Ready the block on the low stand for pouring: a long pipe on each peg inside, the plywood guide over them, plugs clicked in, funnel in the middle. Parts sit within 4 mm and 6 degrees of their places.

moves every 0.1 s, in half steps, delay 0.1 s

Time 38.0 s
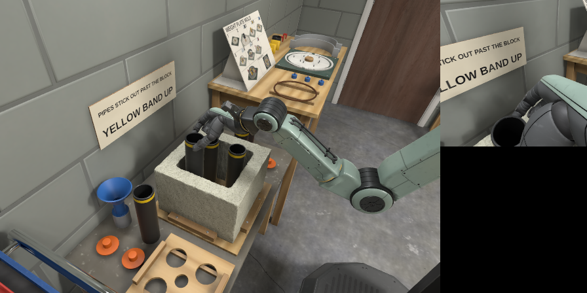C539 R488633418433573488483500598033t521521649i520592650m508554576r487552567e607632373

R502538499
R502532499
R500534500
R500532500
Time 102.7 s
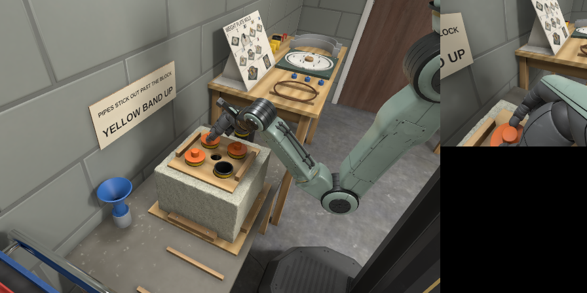C539 R500639441441580510522503598017t521530649i521581650m508553585r487548577e595648385

R506472498i499504500r500500504
R512452504m500500503
R515438514499498498500m500500502
R514442533499494496500
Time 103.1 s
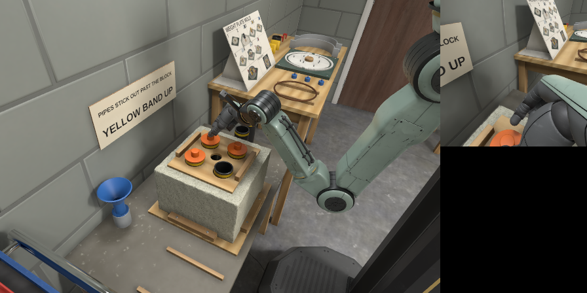C539 R502629442442581510521503598022t520527649i520584650m508552588r487548580e589647387

R511462560499492492500
R505488581500490489500
R498508596499486485500
R493524600498482484500
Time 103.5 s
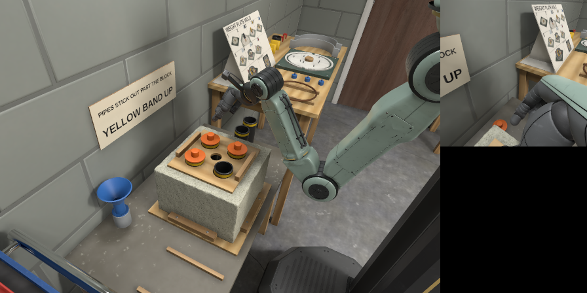C539 R503626458448585504513503599022t520527649i520584650m508552589r487548580e582644397

R489538600500482483500
R482550593500482483500
R476562583500482483500
R471572574500484483500
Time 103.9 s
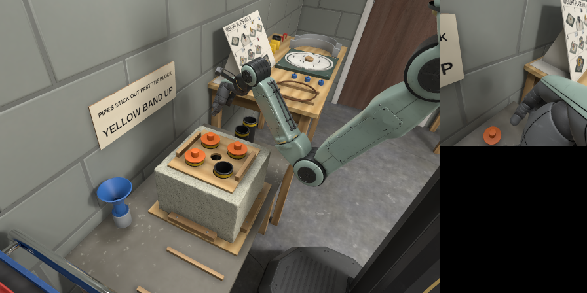C539 R500636478460592496499503600022t520527649i520584650m508552589r487548580e579640408

R467580563501484485500
R464586553499484485500
R464590549500486487500
R463590545502486487500
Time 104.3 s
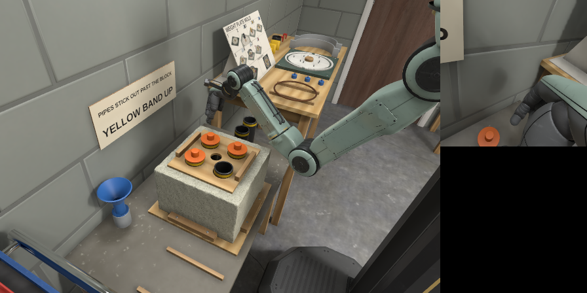C539 R493657492473596490485506599022t520527649i520584650m508552589r487548580e575636414

R462592543502488489500
R462592543501490491500
R463588541502494493500
R470578534503496497500
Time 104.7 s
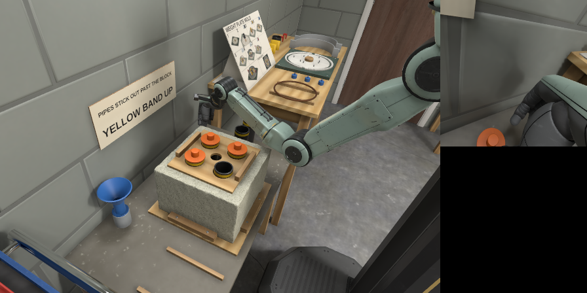C539 R486674501481597488479508598022t520527649i520584650m508552589r487548580e569631421

R478560523502498499500
R488538513
R495518504
hold
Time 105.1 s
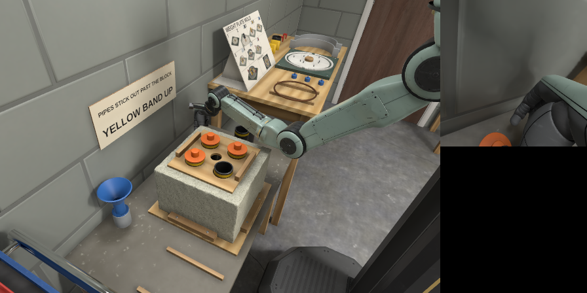C539 R483683505481598489478507597022t520527649i520584650m508552589r487548580e567628423

R499502496
hold
hold
R501516496
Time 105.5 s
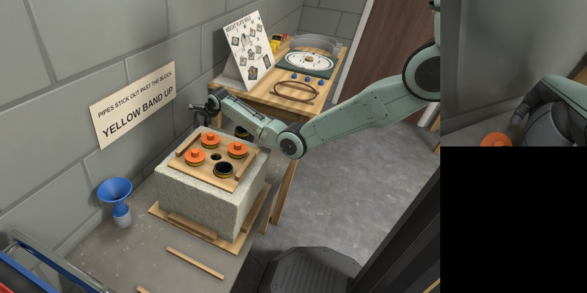C539 R483683504481598489478507597022t520527649i520584650m508552589r487548580e567629423

R499532492
R500538489
R499534492
R502532493
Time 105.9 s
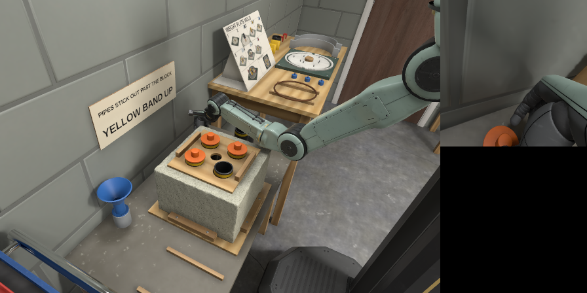C539 R483691502481598489478507597022t520527649i520584650m508552589r487548580e567630422

R500524494
R501514496
hold
hold
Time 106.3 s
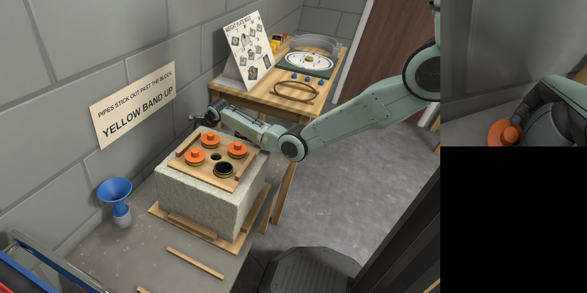C539 R483694502481598489478507597022t520527649i520584650m508552589r487548580e568630421

R500500500t500502500i500498500
Rt500505500i500495500
Rt500509500i501492500
Rt500511500i501490500
Rt500511500i501490500
Rt500507498i501491498m500500499r500500499
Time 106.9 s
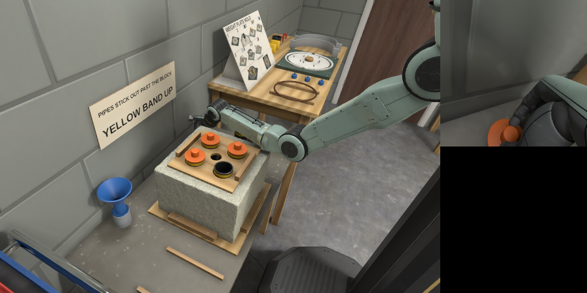C539 R483694502481598489478507597010t520536649i521577651m508552589r487548580e568630421

Rt502520493i503479492m500500497r500500497
Rt504532486i506468485m500500496r500500496
R500498500m500500496
R499486504t503534486i506467485m500500496r500500497
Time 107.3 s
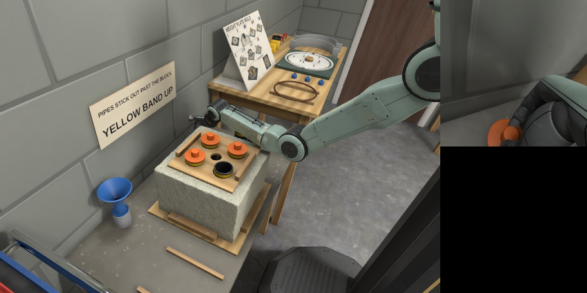C539 R483694502481598489478507597007t520537648i521575650m508552585r487549576e568630421

R500472506i506467486m500500496r500500497
R499462509m500500496r500500497
R500462511m500500496r500500497
R499464509i505466485m500500496r500501497
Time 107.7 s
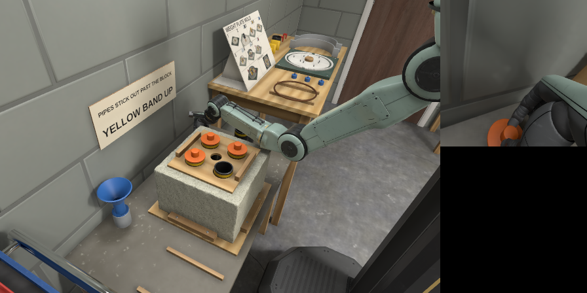C539 R483688503481598489478507597007t519538648i523575650m508553581r487549573e567629422

R500472506
R499484504t505533487m500501497r500501497
hold
hold
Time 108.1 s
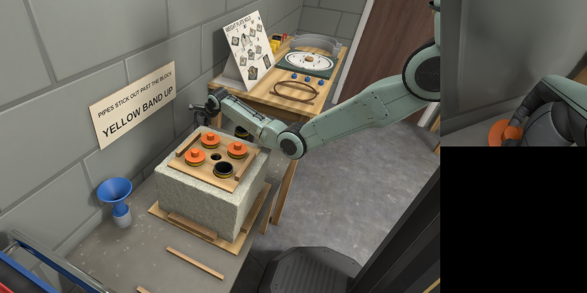C539 R483683504481598489479507597008t519538648i521575650m508554576r487550569e567629423

Rm500501499r499502499
R500494500
R500482500e502484499
R500468500e502466499
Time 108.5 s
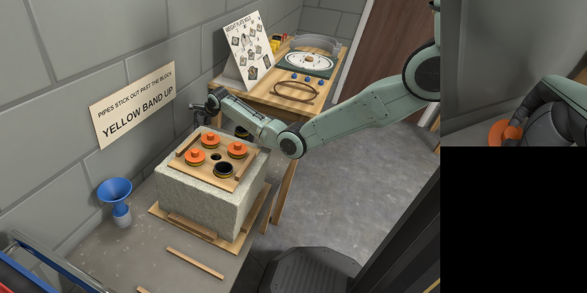C539 R483681504481598489478507597008t519538648i521575650m508554576r486552568e567627423

R500456500e500458500
R502448499e500460500
R500452500e500460500
R500460500e500460500
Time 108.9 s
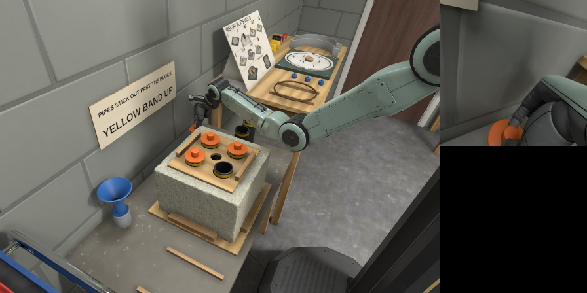C539 R483671505481598489478507597008t519538648i521575650m508554576r486552568e567618423

R499462498e500460500
R499460498e500460500
R500460500t506533487r500500499e500460500
R500460500e500460500
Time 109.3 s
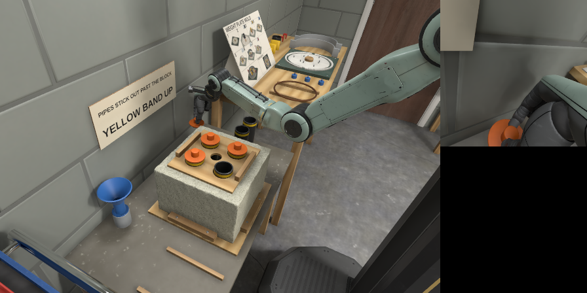C539 R483662504481598489478507597008t519538648i521575650m508554576r486552568e567609423

R500460500e500460500
R500462500e500460500
R502462499e502460499
R502458499e502460499
